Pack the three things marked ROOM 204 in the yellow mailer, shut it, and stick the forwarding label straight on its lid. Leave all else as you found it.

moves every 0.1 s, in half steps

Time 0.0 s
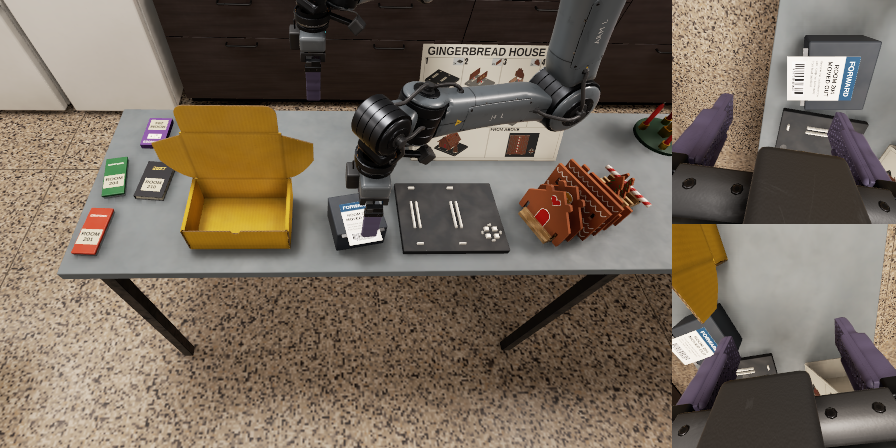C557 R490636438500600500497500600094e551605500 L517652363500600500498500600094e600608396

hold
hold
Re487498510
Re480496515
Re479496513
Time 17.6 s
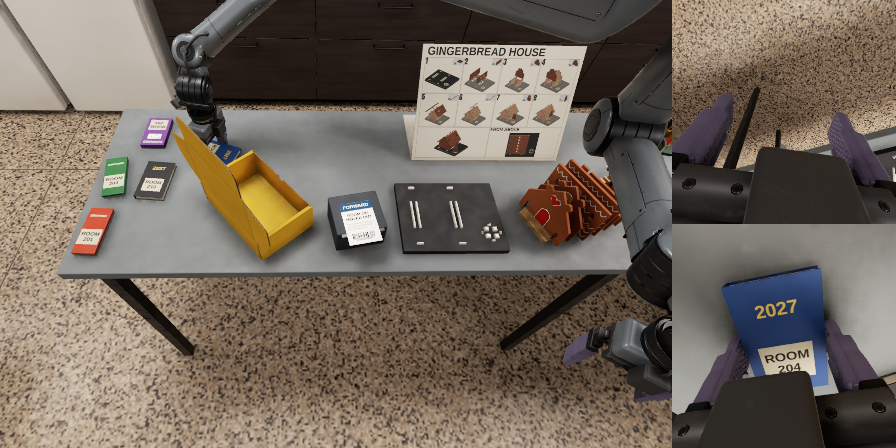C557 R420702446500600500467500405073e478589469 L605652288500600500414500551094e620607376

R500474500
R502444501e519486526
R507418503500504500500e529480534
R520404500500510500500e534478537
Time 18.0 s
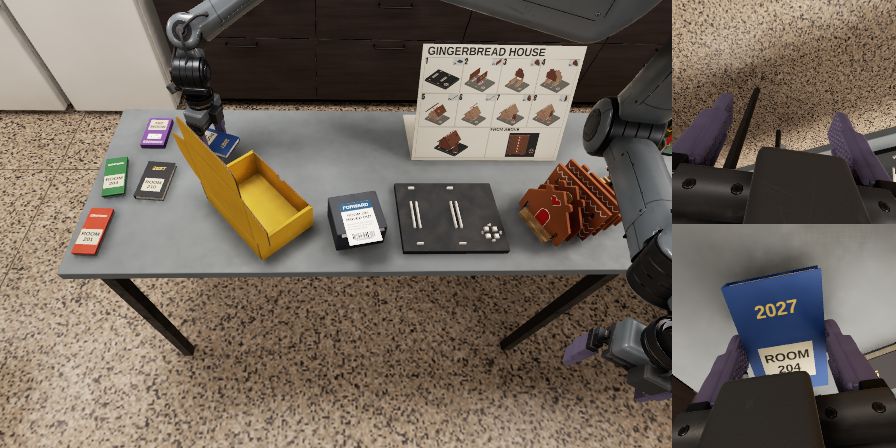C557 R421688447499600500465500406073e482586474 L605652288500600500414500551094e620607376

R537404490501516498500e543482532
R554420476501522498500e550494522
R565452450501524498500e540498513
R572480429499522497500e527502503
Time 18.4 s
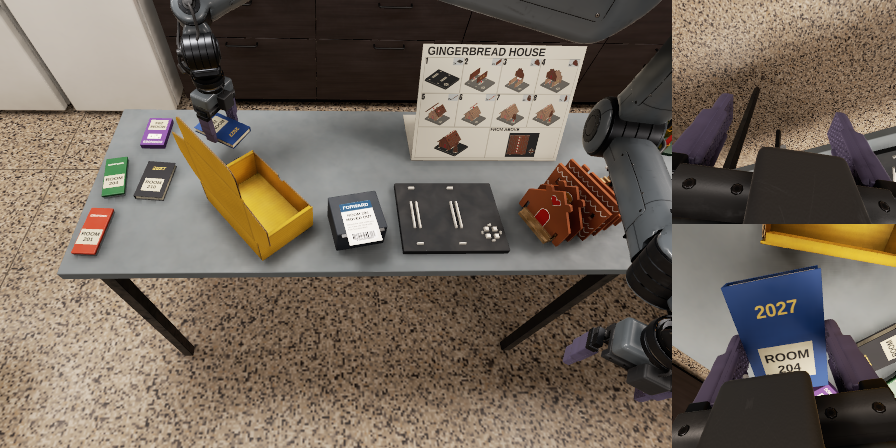C557 R433674439500600501451500413073e491584479 L605652288500600500414500551094e620608376

R571496413498522499500e522512490
R566504409498522499500e507514488
R558506405500522500500e499522478
R552504405500522500500e491526470
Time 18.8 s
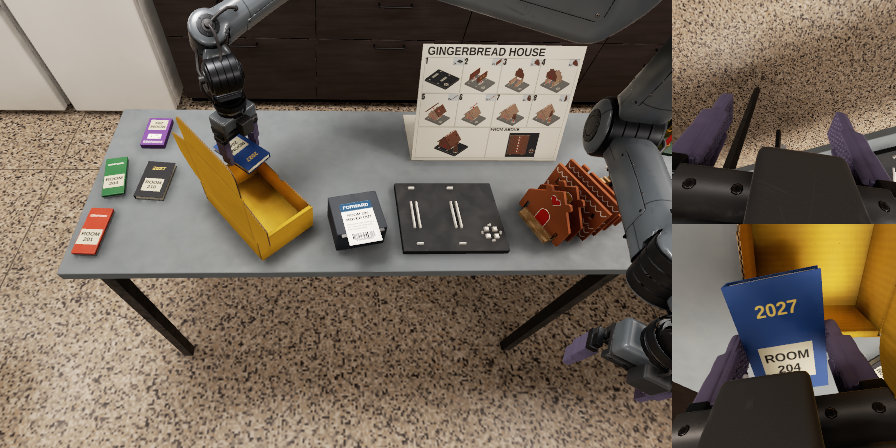C557 R446674422500600500439500421073e494587476 L605652288500600500414500551094e620608376

R553506403498522499500e487526466
R549506412498520499500
R538506432500516500500
R528504451500510500500
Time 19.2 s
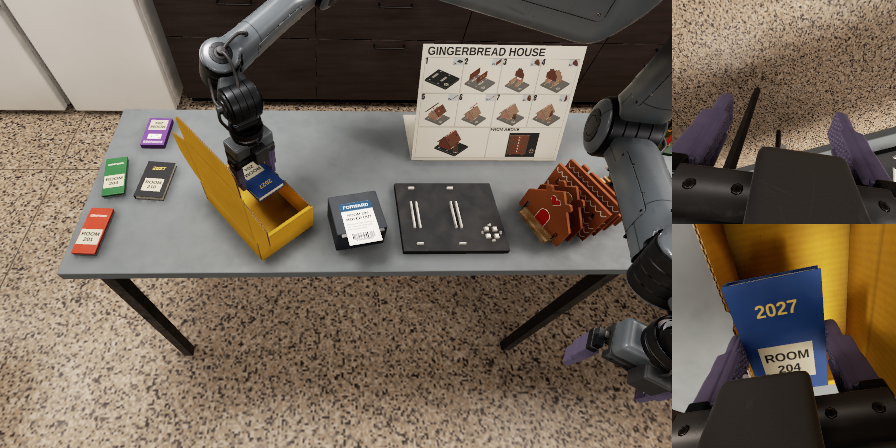C557 R457676402500600500427500432073e493594468 L605652288500600500414500551094e620608376

R514500473
R503500493499502497500
hold
R499500502500500500500
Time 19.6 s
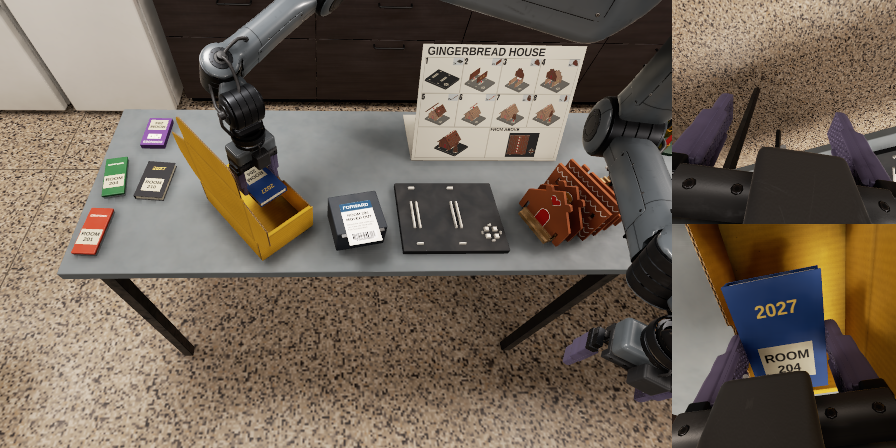C557 R458676400501600500426500433073e494596466 L605652288500600500414500551094e620608376

hold
hold
R495518496
R492538492
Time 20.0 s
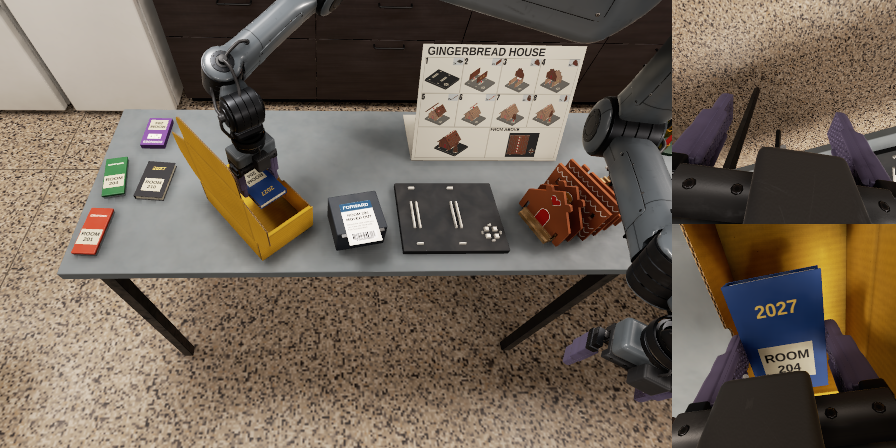C557 R458679400500600500426500433073e494596466 L605652288500600500414500551094e620608376

R492560492
R495572496
R498576499
R498570499
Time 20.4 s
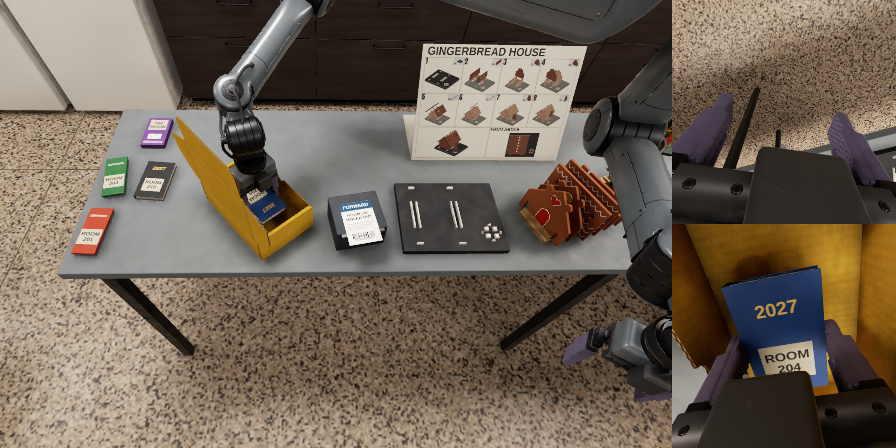C557 R457694399501600500426501433073e490596464 L605652288500600500414500551094e620608376

R498554499
R499536502499500502514
R499518502
hold
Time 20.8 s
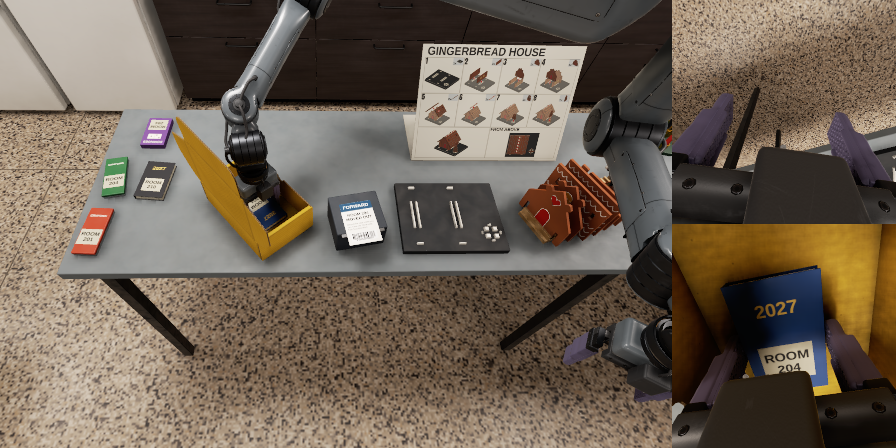C557 R456701399500600500426500433085e488596463 L605652288500600500414500551094e620608376

hold
hold
hold
R500482500
R502460501
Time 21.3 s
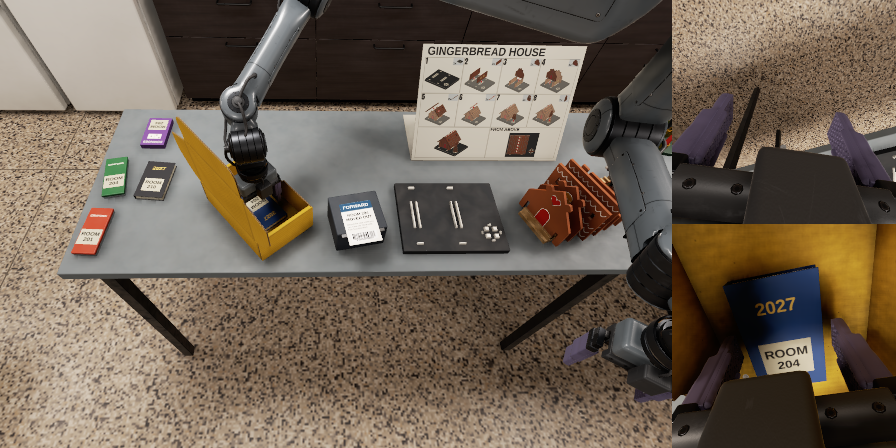C557 R456698399500600500426500433087e488596463 L605652288500600500414500551094e620608376

R502440501e524498510
R504428502e529500508
R506424502
R506430507
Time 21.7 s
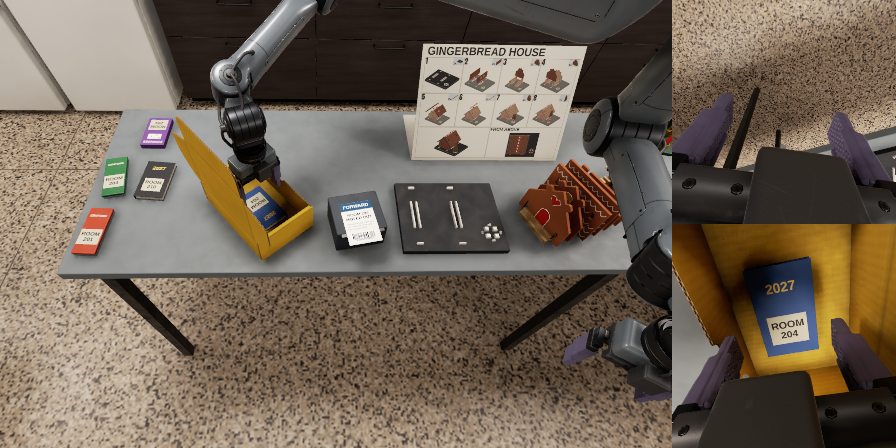C557 R457685399499600500426499433087e493595466 L605652288500600500414500551094e620608376

R506446507
R505462504
R503480503
hold
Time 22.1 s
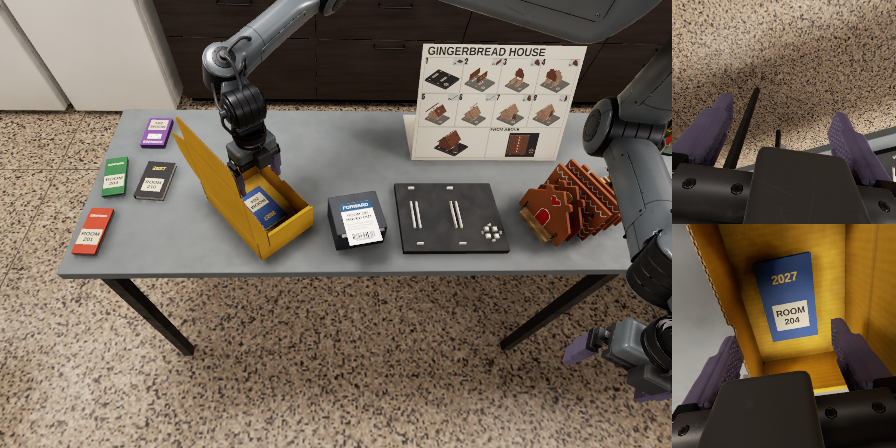C557 R458676400499600500426499433087e495596466 L605652288500600500414500551094e620608376

hold
hold
B499499500
B494495499
R500500500 B485487499
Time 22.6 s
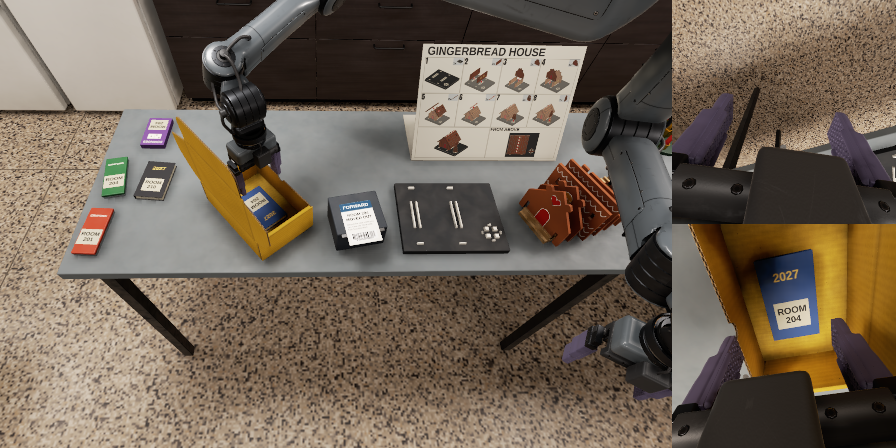C557 R458676402500600500426500433087e495596467 L605651290500600500414500551094e620608377

B474479498
B465471498
B458465497
B455462497
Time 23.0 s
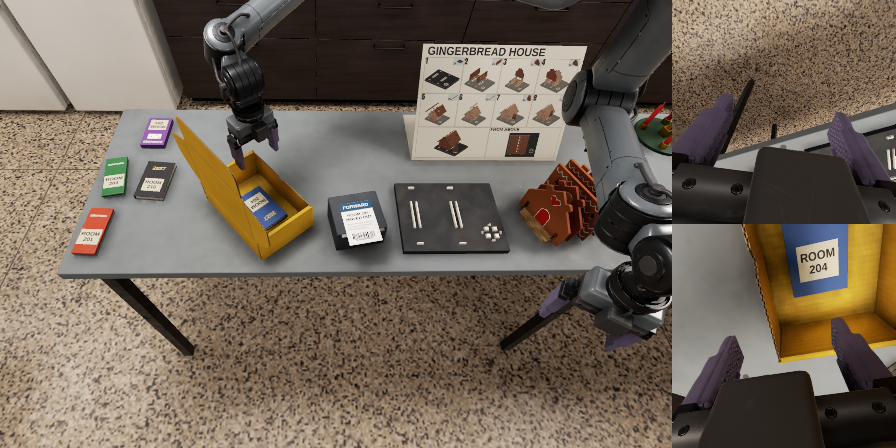C557 R455676424500600500425500433087e492596486 L600652311500600500414500552094e617608395

B454462497
B456464498
B461468498
B469474498
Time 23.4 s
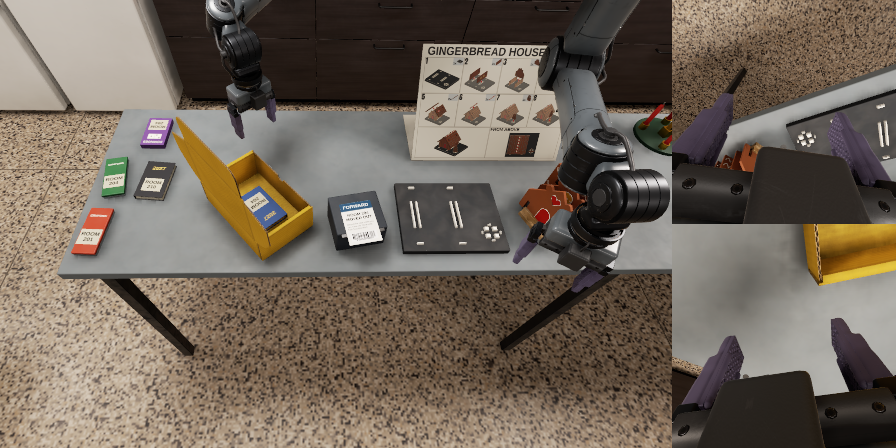C557 R451676446500600500425500434087e489596511 L596652332500600500415500552094e613608419

B479482498
B489491499
hold
hold
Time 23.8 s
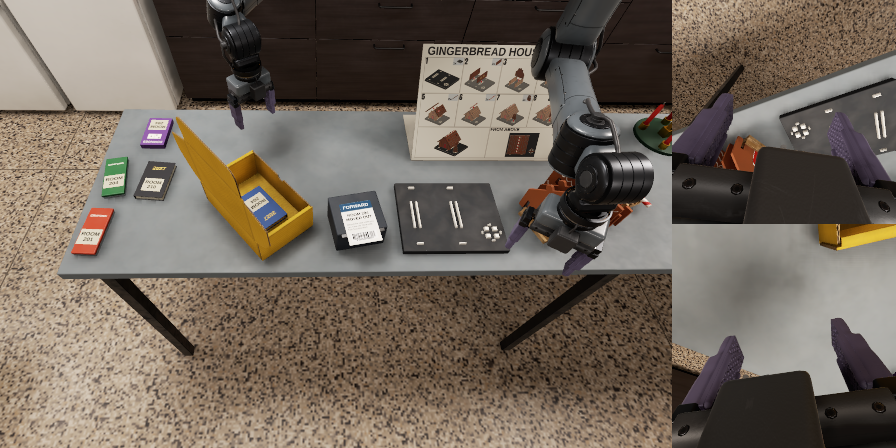C557 R450676454500600500425500434087e488596519 L595652339500600500415500552094e612608427

hold
hold
hold
hold
